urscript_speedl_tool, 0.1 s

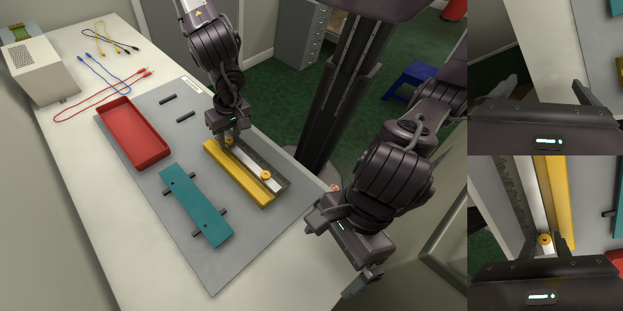R -18 498 425, 0 100 0, -86 0 -51, 35. L 169 444 98, -12 96 -25, -28 21 94, 110. Base. Camera 554, -1 80 60, 100 1 0

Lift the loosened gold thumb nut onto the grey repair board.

speedl(in_tool([0.000, 0.000, 0.000, -0.03, 0.02, 0.46]), a=5) # right
rq_move(255) # right
speedl(in_tool([0.000, 0.000, 0.000, 0.00, 0.00, 0.00]), a=5) # left
rq_move(0) # left
set_base([0.000, 0.000, 0.00])
